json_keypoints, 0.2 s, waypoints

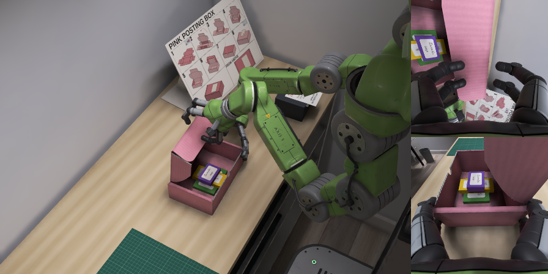R 518 -7 51, -6 88 -47, 100 7 0, 126, tips 19 -80 142, 18 81 141, -18 82 141, -18 -81 142. L 553 80 214, 65 4 -75, 75 5 66, 50, tips 18 34 133, 18 -32 133, -18 -32 133, -18 34 133. Base. Camera 13 943 1287, 34 -58 -74, -86 -51 0
{"right": {"points": [525.1, -112.3, 107.2, 445.1, -11.5, 50.8, 590.9, -1.8, 50.7], "thumb": [18.9, -80.0, 142.1], "index": [18.4, 80.8, 141.1], "middle": [-18.4, 81.7, 141.4], "ring": [-18.4, -81.1, 141.6]}, "left": {"points": [474.6, 75.5, 304.7, 579.5, 82.2, 237.0, 526.9, 78.8, 191.3], "thumb": [18.4, 33.6, 132.6], "index": [18.4, -32.1, 132.8], "middle": [-18.4, -32.3, 132.7], "ring": [-18.4, 34.1, 133.3]}, "base": [0.0, 0.0, 0.000]}

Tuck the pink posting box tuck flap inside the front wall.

{"right": {"points": [524.4, -112.2, 104.4, 443.9, -11.6, 48.5, 589.6, -1.3, 48.0], "thumb": [17.9, -64.1, 147.7], "index": [18.4, 56.2, 149.0], "middle": [-18.4, 31.2, 151.5], "ring": [-18.4, -31.1, 150.6]}, "left": {"points": [494.8, 76.5, 310.2, 589.2, 82.7, 227.1, 523.6, 78.5, 187.6], "thumb": [18.4, 34.8, 134.7], "index": [18.4, -38.2, 137.0], "middle": [-18.4, -37.9, 137.3], "ring": [-18.4, 35.1, 134.8]}}
